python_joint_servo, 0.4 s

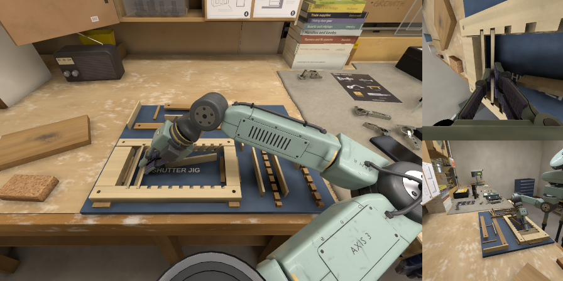R joints 67 93 -73 135 122 -57 -114, 549 177 44, 0 71 -70, 0 -70 -71, 5. Torso joints 598. Base. Head 0 44. Camera 238 0 432, 72 0 -69, 0 -100 0
arm.servo_j([1.173, 1.632, -1.270, 2.363, 2.127, -0.998, -1.990])
arm.gripper.move(0.005)
torso.move(0.598)
base.move(0.000, 0.000, 0.000)
head.move(0.001, 0.767)

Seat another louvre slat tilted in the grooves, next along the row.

arm.servo_j([1.173, 1.631, -1.273, 2.364, 2.124, -0.997, -1.990])
arm.gripper.move(0.020)
head.move(0.002, 0.767)
